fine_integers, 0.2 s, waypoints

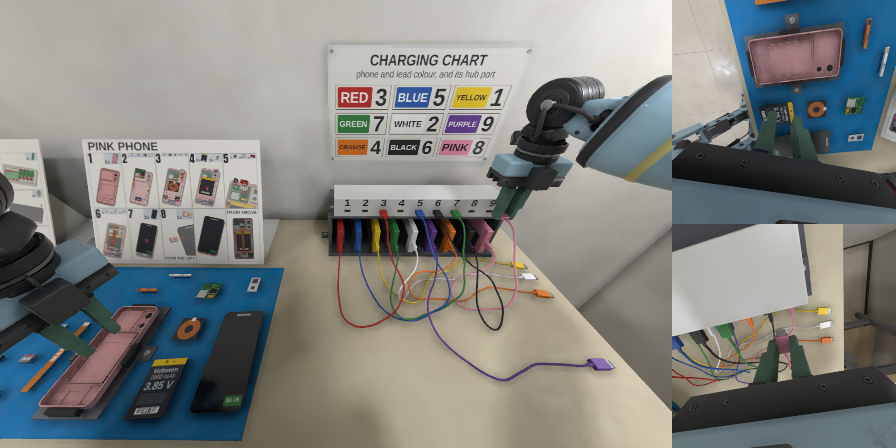R 610 -358 156, -1 0 -100, -1 -100 0, 16. L 364 320 127, 0 0 -100, 94 -34 0, 21. Base. Head 0 37. Camera 217 0 426, 80 0 -61, 0 -100 0
61001,-35764,15601,31407,-195,-138,1572,36377,31959,12692,-25702,-18004,46,2074,0,0,0,0,6505

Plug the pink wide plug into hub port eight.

61502,-33562,14701,31393,-169,-150,0,36377,31988,12647,-25704,-18003,52,2074,17,1,3,0,6500
